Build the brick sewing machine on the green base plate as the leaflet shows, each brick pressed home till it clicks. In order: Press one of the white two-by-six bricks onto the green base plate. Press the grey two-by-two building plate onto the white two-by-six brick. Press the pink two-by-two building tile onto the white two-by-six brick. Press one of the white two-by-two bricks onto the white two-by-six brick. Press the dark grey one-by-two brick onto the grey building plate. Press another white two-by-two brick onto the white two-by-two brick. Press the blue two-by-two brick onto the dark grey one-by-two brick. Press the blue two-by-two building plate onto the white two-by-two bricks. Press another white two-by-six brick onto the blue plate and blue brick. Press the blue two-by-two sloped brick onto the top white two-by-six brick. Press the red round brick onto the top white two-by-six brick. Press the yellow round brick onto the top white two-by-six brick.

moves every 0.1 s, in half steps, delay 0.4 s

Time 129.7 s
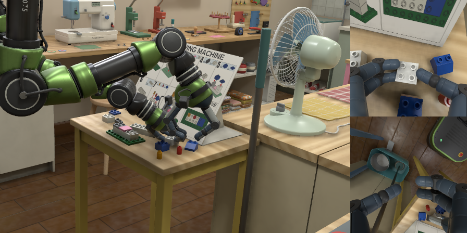C519 R516604521499600500403499524022t500480630i512519630m488519630e423569492 L508631590547572551575498434024t500519627i512479631m488477631e386566579

L471456502484488457500
L477466500486486462500t500487494
L477478502489482470500
L479486501491480476500
L477492502492474477500
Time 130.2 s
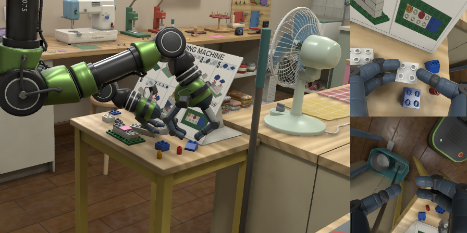C519 R516603521499600500403499525022t500480630i512519630m488519630e423569492 L503623590563566542573470438024t500519627i512479631m488477631e372569581

L477496500492466479500
L475500501491462482500
L474500499491458486500
L474500499490454491500
L475498501490454497500
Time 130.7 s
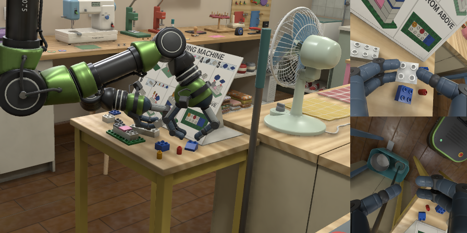C519 R516603521499600500403499525022t500480630i512519630m488519630e423569492 L499617591571554545571449451024t500520627i512479631m488477631e365569581

L475500501491454503500
L475498501490454508500t500487495i500515491
L477498500489454510500
L477496500488456513500
L477498500487458517500
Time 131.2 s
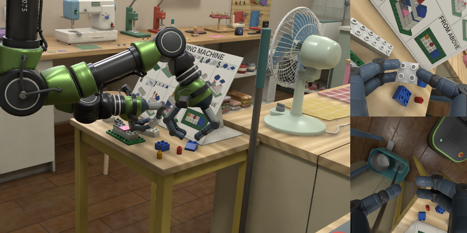C519 R516603521499600500403499524022t500480630i512519630m488519630e423569492 L493617592559552562576439478024t500520627i512479631m488477631e368569580

L477498500486460520500
L477496502485462523500
L477496502485462523500
L475496503484464525500
L477496502484466527500
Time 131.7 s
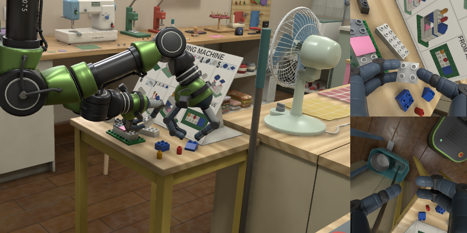C519 R516603521499600500403499524022t500480630i512519630m488519630e423569492 L488617592535560572582444506025t500520628i512479631m488478631e377568576

L478496504483468530500
L478498504483468530500
L476504505484470532500
L476512505484472532500
L476520505484476532500
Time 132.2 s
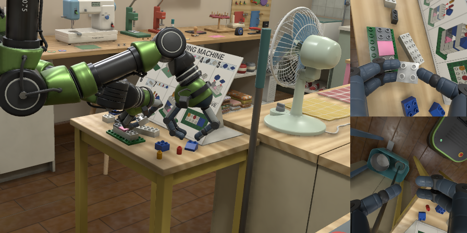C519 R516603521499600500403499525022t500480630i512519630m488519630e423569492 L482617593501572570585463538025t500521628i512479631m488478630e387566573

L478526504483478530500
L482528502486482526500
L486522503491486521500
L490514502494492513500
hold
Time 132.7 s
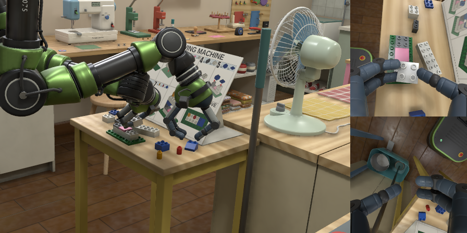C519 R516603521499600500403499525022t500480630i512519630m488519630e423569492 L477619593469575558580488559025t500521629i512479631m488478630e398562572

Lt500486494i500515490
hold
hold
L501500502498500505500
L501500504496498508500
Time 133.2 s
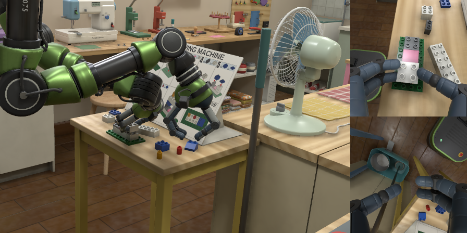C519 R516604521499600500403499524022t500480630i512519630m488519630e423569492 L474624594453573549575503566025t500521629i512479631m488478630e406558572

L501502504
hold
L496504501
L498504501
L498506501
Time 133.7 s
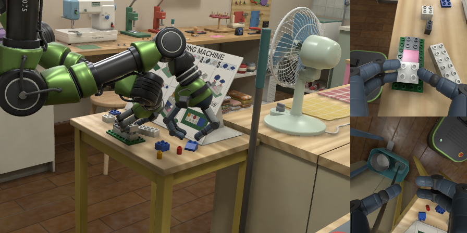C519 R516603521499600500403499524022t500480630i512519630m488519630e423569492 L474624594451573548575506566025t500521629i512479630m488479630e407557572

L498504501
L498506501
L497508499
L497510499
L496512500
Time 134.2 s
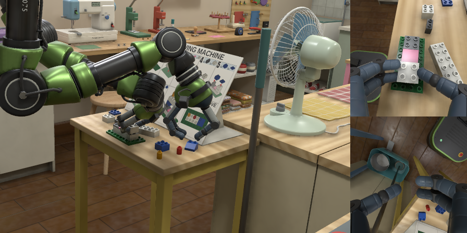C519 R516603521499600500403499524022t500480630i512519630m488519630e423569492 L474625594450572548574507567025t500521629i512479630m488479630e408557572

L496512501
L496512501
L496514500
L497516499
Lt500484490i500513495m500512495
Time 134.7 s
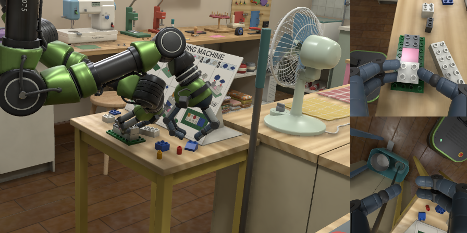C519 R516603521499600500403499524022t500480630i512519630m488519630e423569492 L475626594450572548574507567025t500521629i512479630m488479630e409556572

hold
hold
L496514500
hold
L494512500
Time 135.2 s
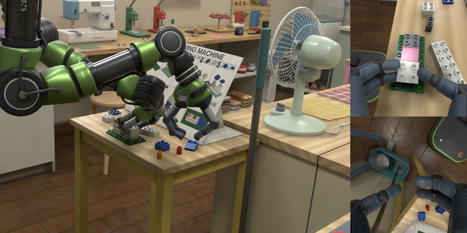C519 R516603521499600500403499524022t500480630i512519630m488519630e423569492 L475627594450573548574507567025t500521628i512479629m488479630e410556572

L494506500
L494500500t500488494i500511496m500510496
L494496500t500496498i500504499m500504499
L494494500t500501500i500499500m500500501
Lt500502500i500498500m500499500
L496496500t500503500i500496500m500497500
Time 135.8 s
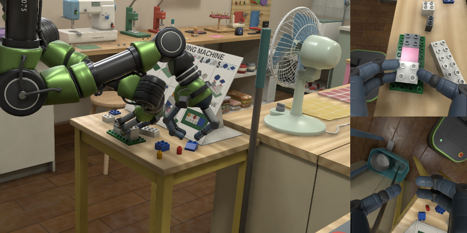C519 R516603521499600500403499524022t500480630i512519630m488519630e423569492 L475627594450573547574507567025t500520627i512478630m488478630e410556572

Lt500504500i500495500m500497499
hold
hold
L498492501t500501501i500501500m500501500
L498482501
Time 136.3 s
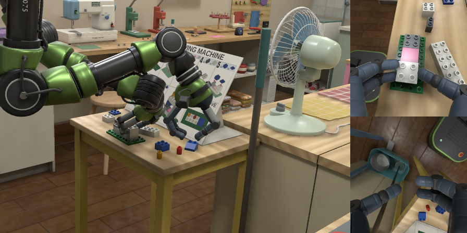C519 R516603521499600500403499525022t500480630i512519630m488519630e423569492 L474626594450573547574507567029t500522628i512477630m488475631e409557572

L498470501t500501501i500501500
L496460501t500497501i500504500m500503500
L490454514500502500500t500496501i500505500m500504500
L482454532499504498500t500499500i500501500m500501500
L473466555500506496500t500494498i500505499m500505499
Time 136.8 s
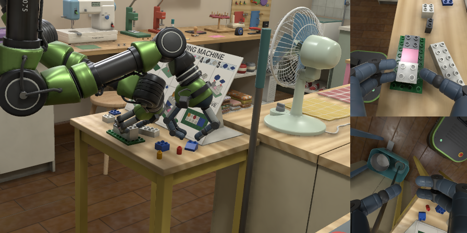C519 R516603521499600500403499525022t500480630i512519630m488519630e423569492 L474625594450572548574507567035t500526628i512474630m488474630e408557572

L463484573500508496500t500498500i500501500m500501500
L458510588500512494500t500494498i500504499m500504499
L454528594500512494500t500502502i500500501m500500501
L454540594500512494500t500502501m500500501
L458540588502512493500
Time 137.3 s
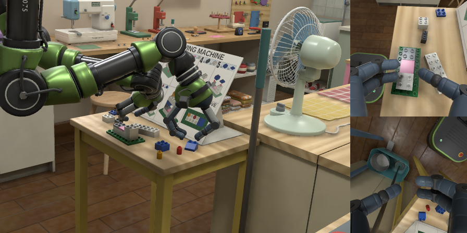C519 R516603521499600500403499524022t500480630i512519630m488519630e423569492 L473616599452573548575506565028t500523629i512478630m488477630e402560574

L465534573500510494500
L473526555500508496500
L482516532
L490508514501502497500
hold
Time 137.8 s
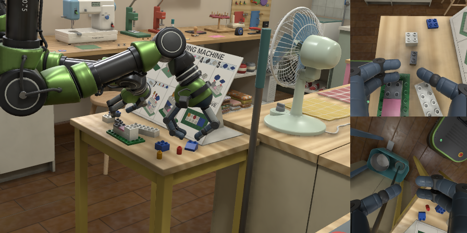C519 R516603521499600500403499524022t500480630i512519630m488519630e423569492 L464622618459576551581504559025t500522629i512479631m488479631e387566581

L498498501
hold
hold
hold
L498508501
